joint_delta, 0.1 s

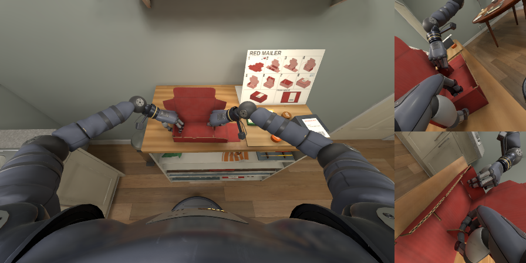R joints 46 40 -64 96 71 -47 -54, 535 -99 911, 37 0 -93, 0 100 0, 0, tips 17 42 106, 19 56 107, 6 45 63, -10 43 56, -22 42 51. L joints 52 42 -71 85 110 -56 -68, 498 112 919, -3 -20 -98, -1 98 -20, 24, tips 15 -29 124, 24 -68 125, 7 -68 125, -10 -41 55, -21 -40 56. Torso joints 798. Base. Head 0 57. Camera 114 0 1496, 55 0 -84, 0 -100 0

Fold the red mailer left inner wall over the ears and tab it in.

R501496500491505499496500t505522482i505479483r500500500l500500500 L495476489453505478488498t500499500i500502499m500501500r500501507l500500502 T498 B500500500
